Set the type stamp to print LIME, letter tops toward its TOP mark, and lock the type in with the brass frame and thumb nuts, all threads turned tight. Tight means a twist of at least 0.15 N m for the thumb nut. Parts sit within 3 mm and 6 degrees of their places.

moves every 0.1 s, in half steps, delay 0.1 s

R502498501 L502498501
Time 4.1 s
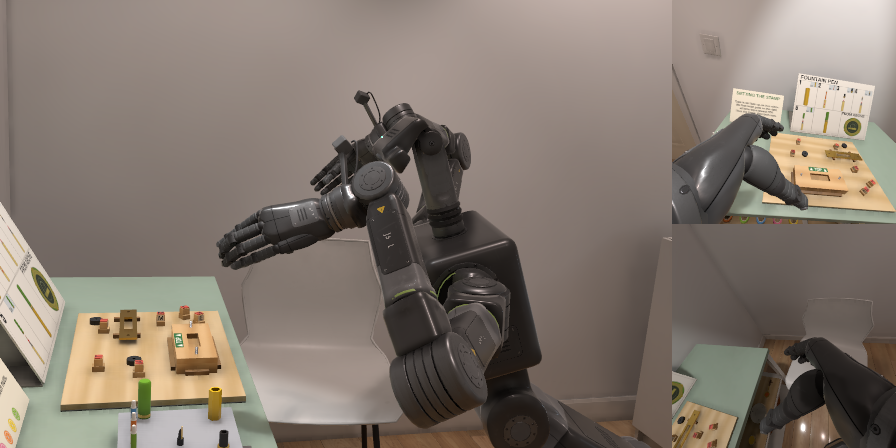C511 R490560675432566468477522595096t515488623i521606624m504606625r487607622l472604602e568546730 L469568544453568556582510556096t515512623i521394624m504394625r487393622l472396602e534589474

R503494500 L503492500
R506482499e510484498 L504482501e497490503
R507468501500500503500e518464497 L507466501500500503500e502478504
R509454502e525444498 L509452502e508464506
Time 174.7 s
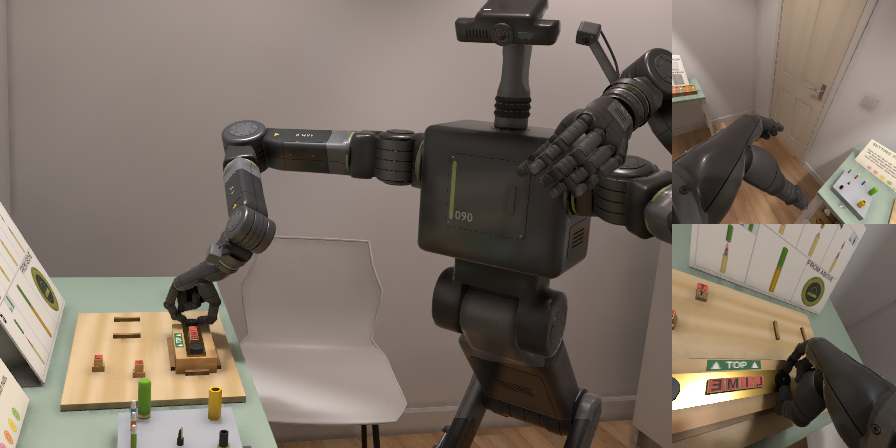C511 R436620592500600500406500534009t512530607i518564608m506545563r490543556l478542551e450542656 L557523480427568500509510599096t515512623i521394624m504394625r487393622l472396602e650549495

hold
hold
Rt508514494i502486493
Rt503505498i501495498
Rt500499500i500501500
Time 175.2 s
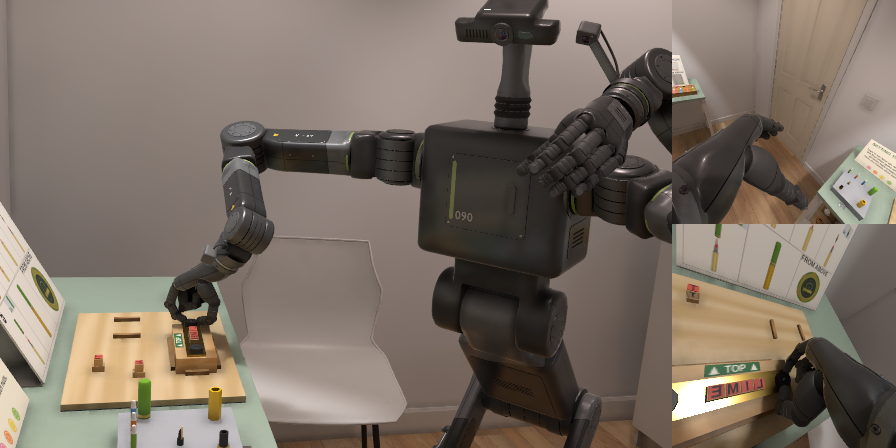C511 R436620592500600500407500538009t512530607i518564608m506545563r490543556l478542551e449543654 L557523481427568500509510599096t515512623i521394624m504394625r487393622l472396602e650549495

Rt500498500
Rt500497500i500502500
Rt500497501i500502500
Rt500494501i499506500m500500502r500499501l500499501
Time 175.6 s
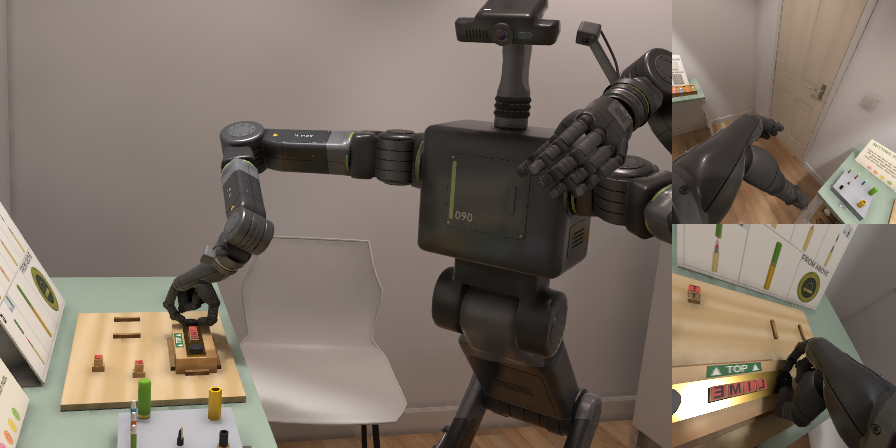C511 R436620591500600500408500538013t512527607i519566608m506545563r490543556l478542551e449543654 L557523480427568500509510599096t515512623i521394624m504394625r487393622l472396602e650549495

R502498501t502494500i498508499m500499505r500497503
Rt503496499i498505499m500500506r500498506l501498505
Rt503499499m500500506l501499504
R502494501t503500500m500500505r500500503
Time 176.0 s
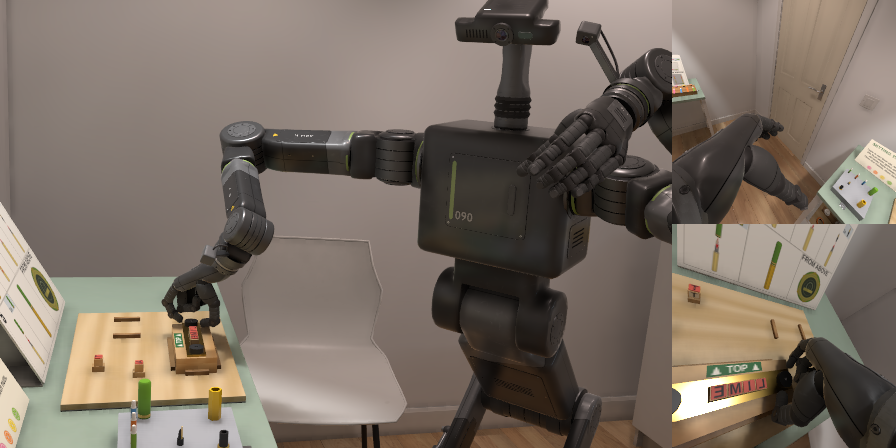C511 R436620591500600500408500538022t514521607i517573607m506544569r490540561l479540554e449543654 L557523480427568500509510599096t515512623i521394624m504394625r487393622l472396602e650549495

R502478501t502500500m500499504r500500502l500500502
R499458502m500499503r500500502
R495448506499496507500r500500502l500500502
R490446515497490516500t500497500i500503500r500500502l500500502
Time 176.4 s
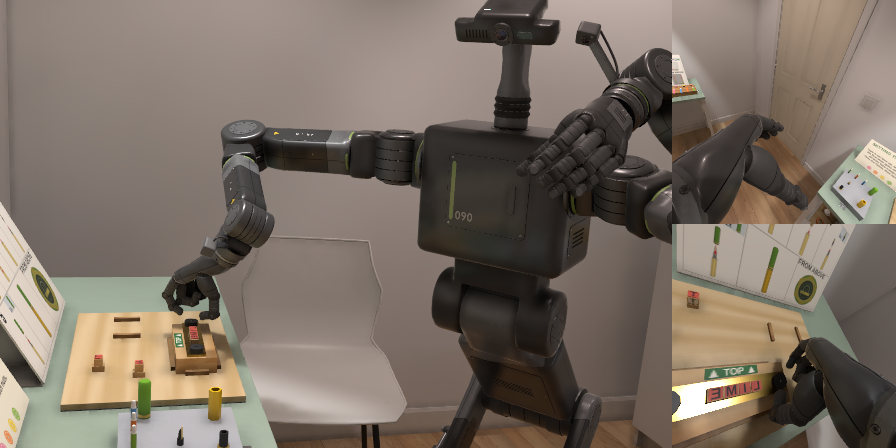C511 R435615591500600500408500538022t516521606i517573607m506543574r490540564l478539557e450542655 L557523480427568500509510599096t515512623i521394624m504394625r487393622l472396602e650549495

R479442532494480532500t499491504i499508504r500500502
R467434546490470544500t499487511i499513512l500500501
R460428558489462554500t499486516i499510515l501500501
R456422562487458559500
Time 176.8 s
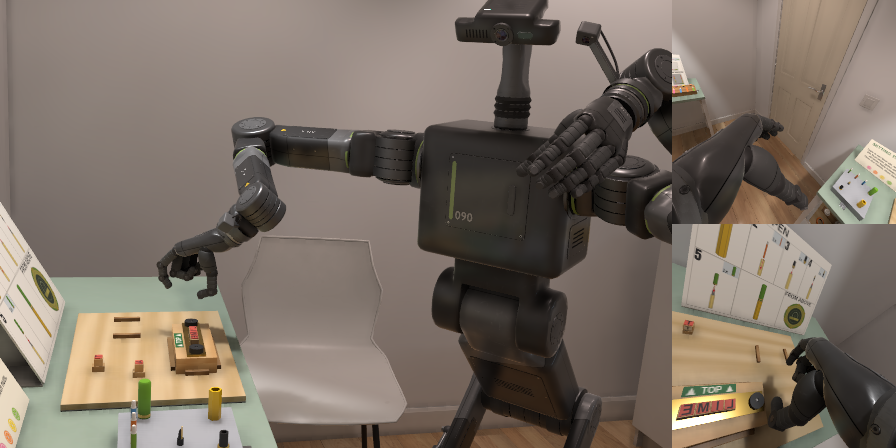C511 R430604597479598494405481525038t516510615i515585617m506543574r490540566l478539559e453541667 L557523480427568500509510599096t515512623i521394624m504394625r487393622l472396602e650549495

R454418565486458564500i500503504
R455418564487458562500
R460428558490462556500
R465440549492466548500
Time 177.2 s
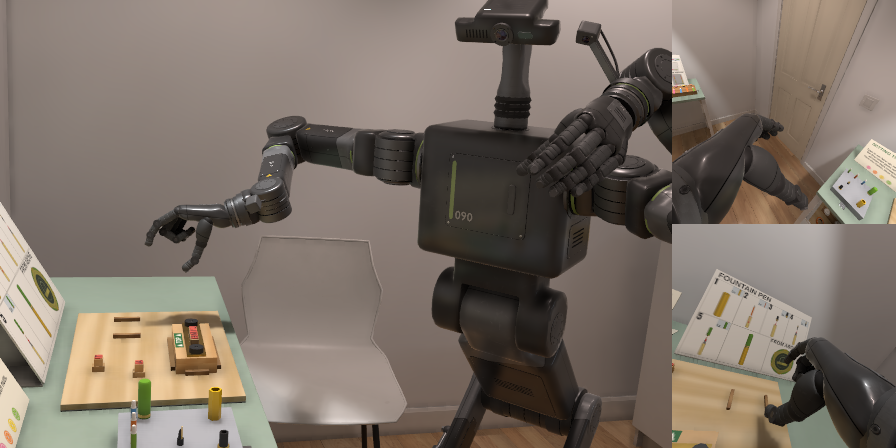C511 R419588609446581475416445503047t515504624i515589624m506543574r490540566l479539559e471541692 L557523481427568500509510599096t515512623i521394624m504394625r487393622l472396602e650549495

R475458534493476536500e569502549
R482474522496484523500
R491486508
R495494503499498504500
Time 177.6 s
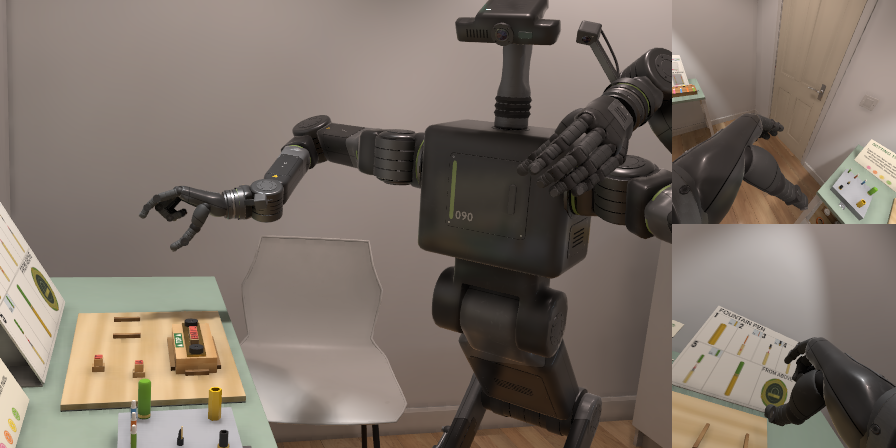C511 R414580615435567464430429494047t515504624i515589624m506543574r490540566l479539559e485540704 L557522481427568500509510599096t515512623i521394624m504394625r487393622l472396602e650549495

R498498499499500502500
hold
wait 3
R501500496
hold
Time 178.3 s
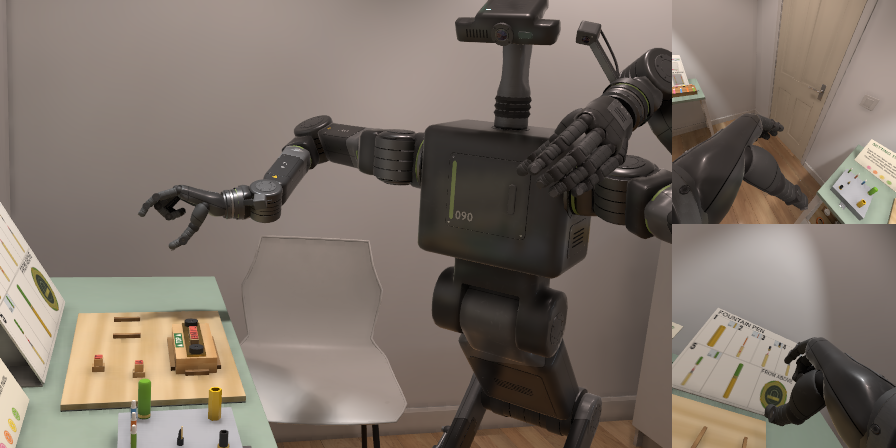C511 R414579615435566463431428494047t515504624i515589624m506543574r490540566l479539559e486540705 L557523481427568500509510599096t515512623i521394624m504394625r487393622l472396602e650549495

hold
R500498497
hold
hold
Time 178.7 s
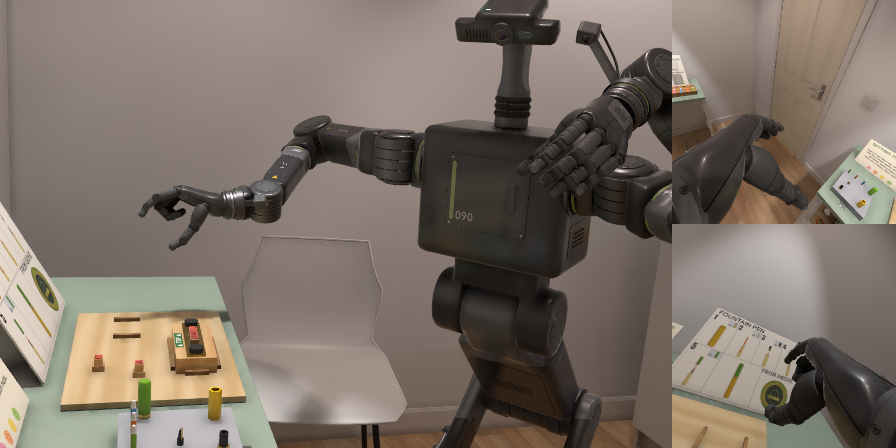C511 R414580615435566463431428494047t515504624i515589624m506543574r490540566l479539559e486540705 L557523481427568500509510599096t515512623i521394624m504394625r487393622l472396602e650549495

hold
hold
hold
hold
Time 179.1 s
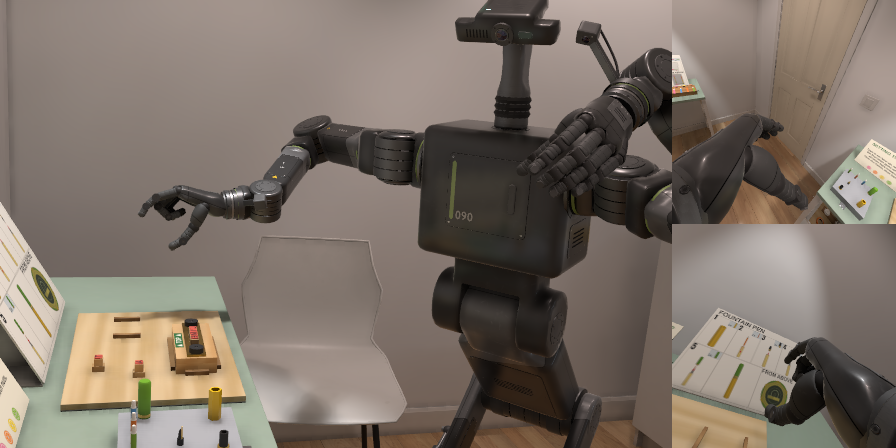C511 R414580614435566463431428494047t515504624i515589624m506543574r490540566l479539559e485540704 L557523481427568500509510599096t515512623i521394624m504394625r487393622l472396602e650549495

hold
hold
hold
hold
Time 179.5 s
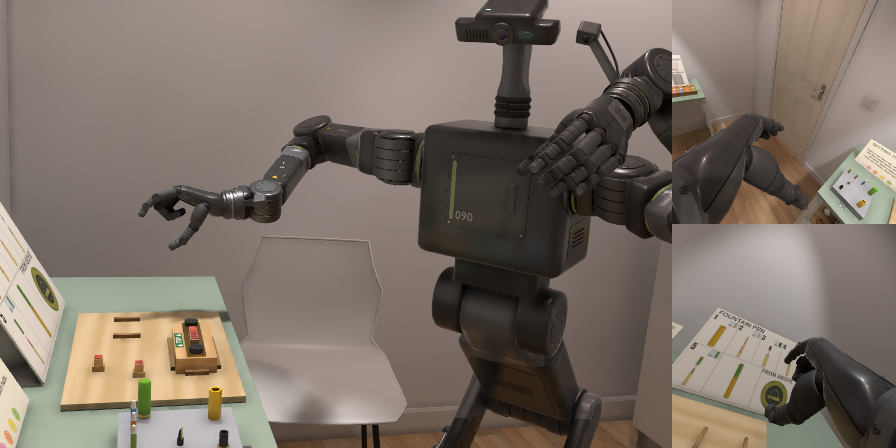C511 R414580614435566463431428494047t515504624i515589624m506543574r490540566l479539559e485540704 L557523481427568500509510599096t515512623i521394624m504394625r487393622l472396602e650549495

done
